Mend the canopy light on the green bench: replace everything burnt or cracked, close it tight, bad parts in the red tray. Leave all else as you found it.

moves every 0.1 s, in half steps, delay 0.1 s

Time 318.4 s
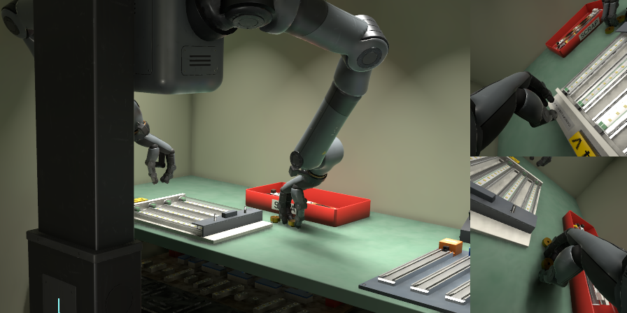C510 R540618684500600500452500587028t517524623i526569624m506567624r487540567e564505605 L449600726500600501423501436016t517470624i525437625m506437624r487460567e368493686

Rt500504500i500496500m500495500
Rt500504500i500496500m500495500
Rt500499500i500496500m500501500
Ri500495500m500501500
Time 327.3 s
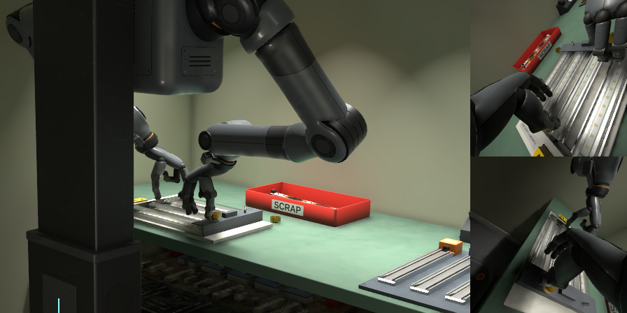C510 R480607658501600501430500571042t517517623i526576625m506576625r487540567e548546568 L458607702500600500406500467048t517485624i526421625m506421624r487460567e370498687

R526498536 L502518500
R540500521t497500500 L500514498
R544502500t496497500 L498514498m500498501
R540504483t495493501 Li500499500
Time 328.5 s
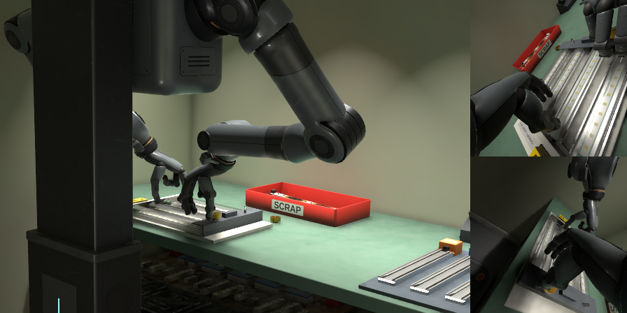C510 R480607658501600501430500571047t517512624i526576625m506576625r487540567e548546568 L458609702501600501406501466047t516486624i526423625m506423624r487460567e370502686

R526500536 Li500496500m500493502
R541500523t496503499 Li500496500
R546502504t495498499 L498516500498500502500m500493502
R544504487t494494500 Li500497500
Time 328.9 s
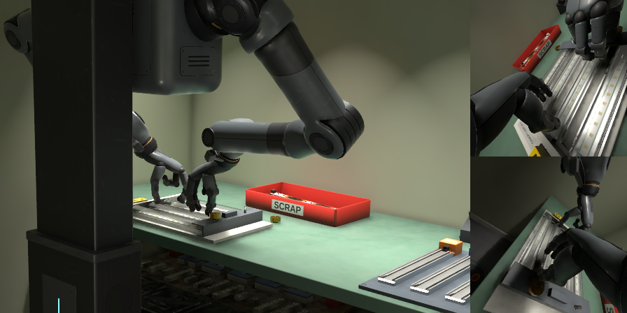C510 R484606664501600502430499571034t520526623i526576625m506576625r487540567e548545573 L458609702501600501406501467048t516486624i527420625m506422624r487460567e370502686

R530506470t495488501 Lm500493502
R516508456t498484502 Lt502498500m500492503
R492508451t501481503
R467510455t506482502 Li500498501
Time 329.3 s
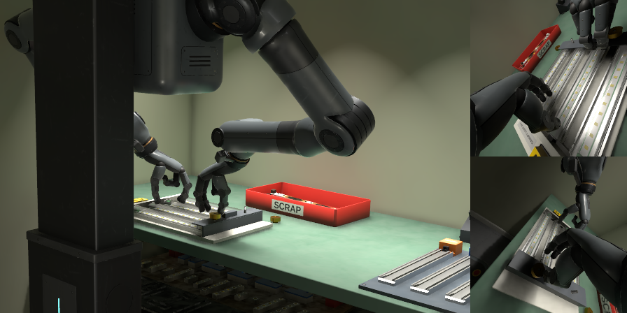C510 R489606659502600502430499571038t509521622i526576625m506576625r487540567e552543568 L458609702501600501406501467048t517486624i527420624m506423624r487460567e370502686

R453506490t508492501 Li500498501m500490503
R458500525t504502500
R480502544t502507500 L500516500i500499500
R506502547t500508500
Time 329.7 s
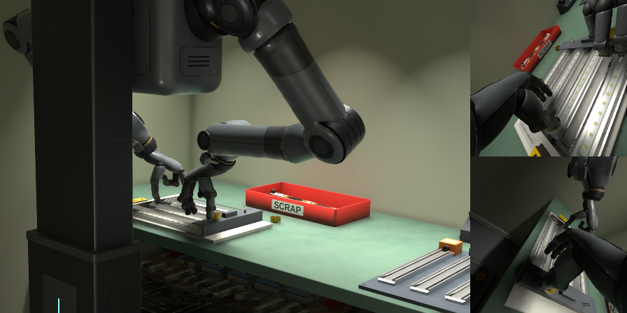C510 R480607658501600501430500571048t517511624i526576625m506576625r487540567e547546568 L458609702501600501406502467048t517485624i527420625m506422624r487460567e370502686

R528500536 Lt500499500m500490503
R541500523t496503500 Li500500499
R546504504t495499500
R542506485t495494500 Li500501500m500489502
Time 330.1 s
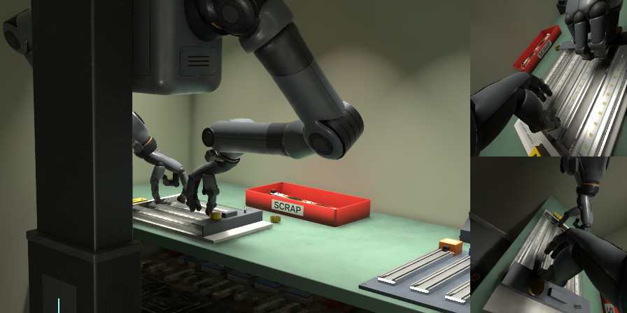C510 R484606664501600502430499571034t519525623i526576625m506576625r487540567e548545573 L458609702501600501406502466048t517485624i527420625m506422624r487460567e370502686

R532506470t496489501
R518508458t498484502
R492508451t501479503 Lt500499500i500501500m500488503
R470512454t505478503
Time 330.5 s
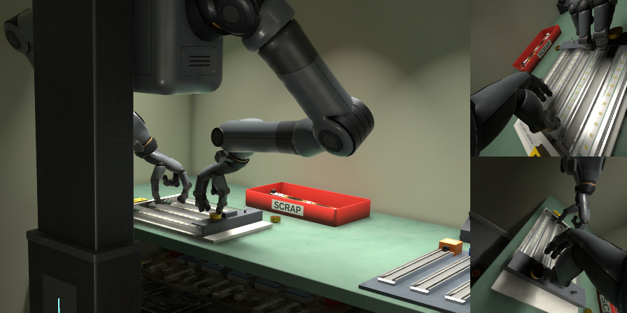C510 R489606660501600503430499571033t509526621i526576625m506576625r487540567e552543569 L458609702501600501406501466048t517485624i527421625m506423624r487460567e370502686

R456514482t510485502 Lm500487503
R457510519t509494501
R478502544t503505500 Li500501500m500487503
R504502547t500509500 Lt499500500
